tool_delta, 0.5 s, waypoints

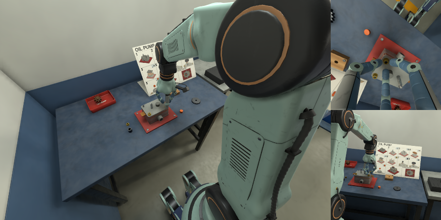R 4 442 434, -1 100 0, -82 -1 -57, 20, tips 0 -18 146, 16 9 147, -16 9 147. Camera 554, 0 76 65, 100 0 0

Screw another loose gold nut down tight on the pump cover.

R500500518500500401499t500500500i500499499m500500500
